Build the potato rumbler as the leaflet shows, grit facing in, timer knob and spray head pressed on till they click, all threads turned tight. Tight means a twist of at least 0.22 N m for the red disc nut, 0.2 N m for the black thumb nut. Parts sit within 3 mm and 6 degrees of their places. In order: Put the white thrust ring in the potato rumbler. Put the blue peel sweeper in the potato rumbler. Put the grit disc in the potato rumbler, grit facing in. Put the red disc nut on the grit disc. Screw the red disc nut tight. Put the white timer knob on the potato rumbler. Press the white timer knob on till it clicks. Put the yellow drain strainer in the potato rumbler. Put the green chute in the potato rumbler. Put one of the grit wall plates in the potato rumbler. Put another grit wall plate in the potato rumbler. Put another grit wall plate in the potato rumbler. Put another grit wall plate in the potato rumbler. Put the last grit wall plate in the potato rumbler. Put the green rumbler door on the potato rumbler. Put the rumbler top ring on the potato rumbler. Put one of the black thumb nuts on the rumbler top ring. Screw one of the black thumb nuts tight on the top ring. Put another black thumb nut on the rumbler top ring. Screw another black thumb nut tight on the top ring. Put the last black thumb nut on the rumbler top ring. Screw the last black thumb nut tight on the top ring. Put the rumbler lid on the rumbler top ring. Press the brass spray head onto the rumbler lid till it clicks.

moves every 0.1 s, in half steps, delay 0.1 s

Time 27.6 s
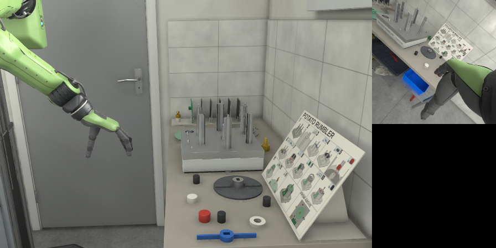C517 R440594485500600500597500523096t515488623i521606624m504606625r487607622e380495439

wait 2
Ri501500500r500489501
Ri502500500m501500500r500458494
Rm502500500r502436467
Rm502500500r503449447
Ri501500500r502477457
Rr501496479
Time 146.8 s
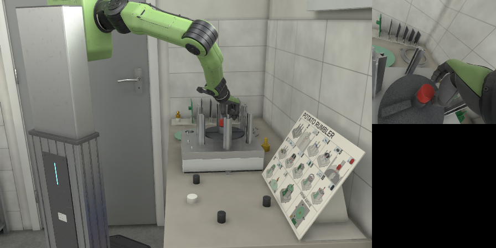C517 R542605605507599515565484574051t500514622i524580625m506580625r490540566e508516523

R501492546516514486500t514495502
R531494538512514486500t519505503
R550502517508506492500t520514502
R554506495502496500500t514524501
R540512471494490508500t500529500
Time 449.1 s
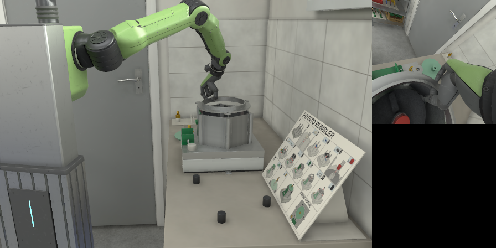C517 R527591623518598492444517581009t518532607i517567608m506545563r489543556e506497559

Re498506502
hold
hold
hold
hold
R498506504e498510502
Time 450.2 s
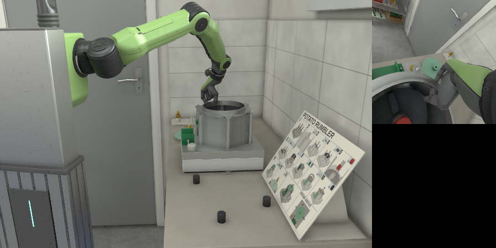C517 R527594623518598492444517581009t518532607i517567608m506545563r489543555e506499559

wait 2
R500502502500500500500t500517489i504481491
Rt501500500i500499500
Rt500499500i499501500
R500500502498500498500t499497500i497503500
Rt499497500i498505500
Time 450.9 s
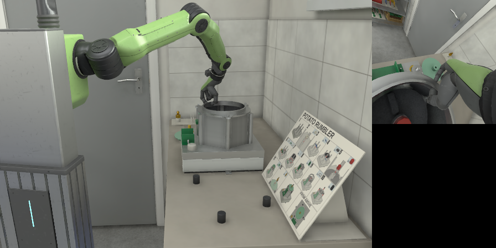C517 R527594623518598493444516581011t519530608i518567608m506545563r489543555e506500558

Rt498491500i499508499m500499503r500499502
Rt498489500i499504499m500499506r500499505
Rt499494499i500501499r500499506
Rm500500506r501499505
Rm500500505r501499505
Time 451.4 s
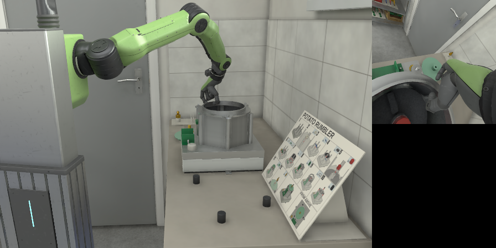C517 R527594624518598492444517581024t517520607i516574608m506544568r489542560e506500559

R498492500m500499505r501499504
R498480500500498504500t500501500r500499503
R500466500500498508500
R502452500500496510500m500500501
R502446500500496510500
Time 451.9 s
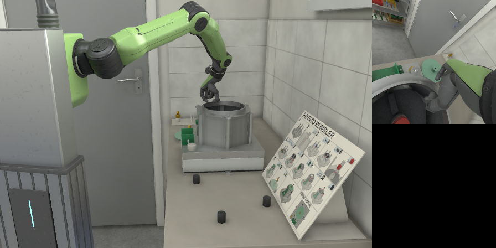C517 R527589624515599492442515580022t517521607i517573607m506543574r490540566e506498557

R500458498500498508500
R500474500
R500488500
hold
R498500500500500500500
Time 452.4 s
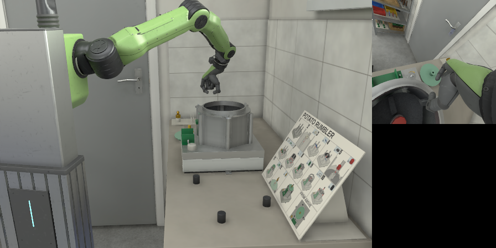C517 R527581624510599493441512580022t517521607i517573607m506543574r490540566e506496556

hold
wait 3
Rt500498504i500503506m500500504
Rt501490513i501513515m499505523
Rt501478517i503525517m498524542
Rt501471512i505526510m499555544
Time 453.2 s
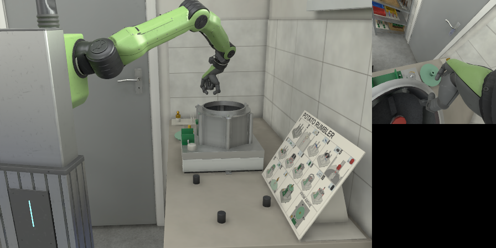C517 R527582624510599493440512579033t517516616i517582619m506544589r490540566e506496556

Rt500476503i506518501m499556527
Rt497487499i505508499m502537508
Rm502516500
hold
hold
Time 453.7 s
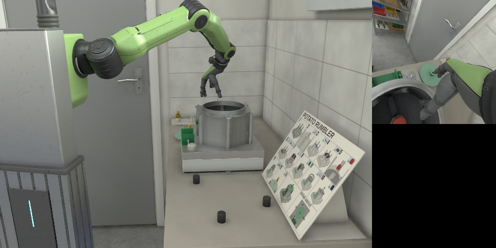C517 R527582624510599493440512579096t515488623i524605624m506604625r490540566e506496556

R503480462504492518500t500504501i500493501m500496500
R505464430508486532500t500512501i500485501m500488500
R507472440508488526500t500516501i500485501
Rt500513500i500488500m500488500
Rt500512500i500488500m500488500
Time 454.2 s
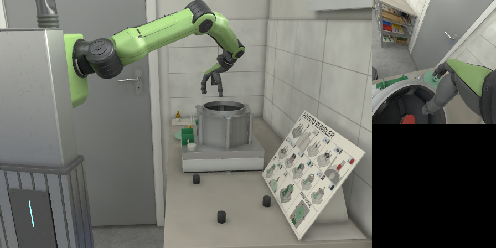C517 R527577614495600498434498575077t515501624i524591625m506595625r490540566e511499546

R494500506t500514500i500488500m500488500
Rt500513500i500490500m500488500
Rt500504500i500495500m500495500
R502500496t500502500i500497500m500495500
R502500498t500502500i500497500
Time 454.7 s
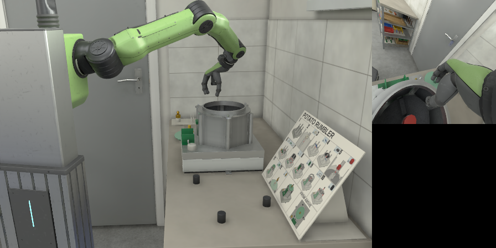C517 R527577614495600497434499575047t515516624i524577626m506579626r490540566e511499546

Rt501519497i499490499m500490498r500500498
Rt500504499i500497499m500497499r500500501
R500498498500500500500t500498500i500502500m501500500r500500501
Rm500503501
Rt500495501 B500500496
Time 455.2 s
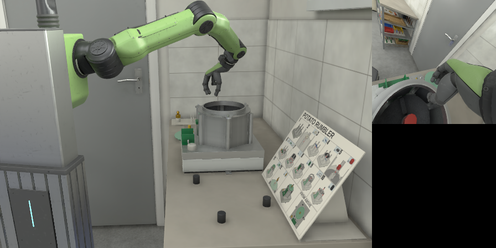C517 R527577614495600497434499575037t515521624i524573625m507574625r490540566e511499546

B500500485
R498500500i500501500 B500500468
R502500498 B500500452
B500500439
R502500496 B500500431
